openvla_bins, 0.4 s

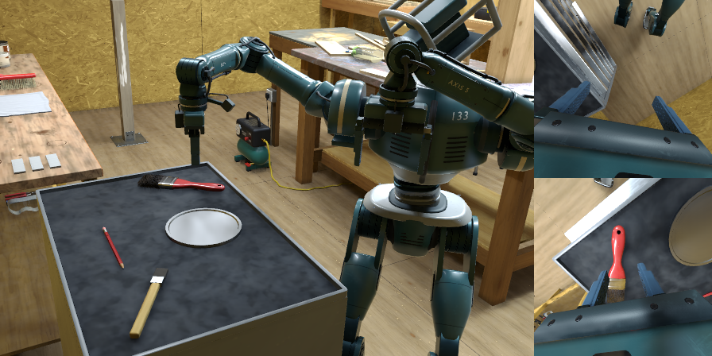R -178 -56 1313, -2 92 40, 14 40 -91, 51. L 238 -29 1033, -3 91 41, 96 14 -26, 110. Camera 584, 2 -91 -41

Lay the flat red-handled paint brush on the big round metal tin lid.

122 149 148 126 173 148 118 128 128 128 128 128 128 255
